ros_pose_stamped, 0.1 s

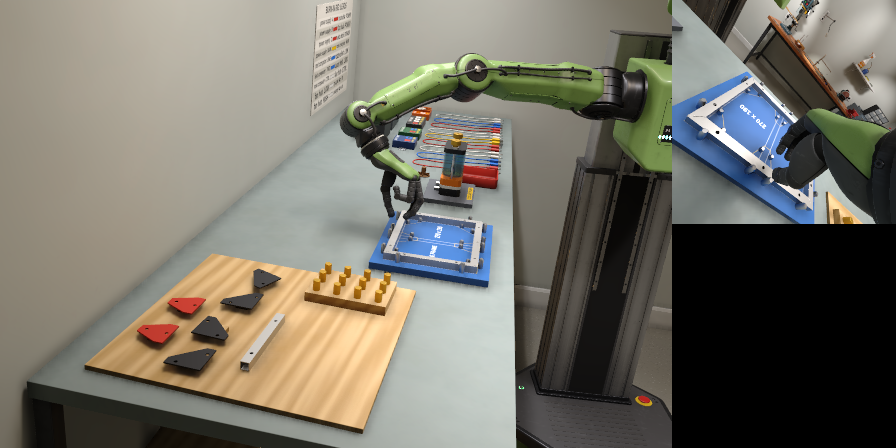R 335 -624 77, 22 2 -98, 15 99 6, 19, tips 15 30 124, 24 65 125, 6 64 125, -10 41 65. Base. Camera 1772 -671 592, -93 -6 -36, -9 99 7
pose: {position: {x: 0.3354, y: -0.6240, z: 0.0767}, orientation: {x: 0.080, y: 0.991, z: 0.021, w: 0.110}}
gripper: {position: 0.0195}
thumb: {thumb_x: 0.0152, thumb_y: 0.0298, thumb_z: 0.1243}
index: {index_x: 0.0235, index_y: 0.0646, index_z: 0.1253}
middle: {middle_x: 0.0060, middle_y: 0.0639, middle_z: 0.1254}
ring: {ring_x: -0.0099, ring_y: 0.0405, ring_z: 0.0655}
base: {forward: 0.0000, left: 0.0000, turn_left: 0.000}

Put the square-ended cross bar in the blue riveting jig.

pose: {position: {x: 0.3376, y: -0.6242, z: 0.0754}, orientation: {x: 0.079, y: 0.991, z: 0.021, w: 0.108}}
gripper: {position: 0.0194}
thumb: {thumb_x: 0.0152, thumb_y: 0.0294, thumb_z: 0.1244}
ring: {ring_x: -0.0099, ring_y: 0.0407, ring_z: 0.0648}
base: {forward: 0.0239, left: -0.0001, turn_left: -0.009}
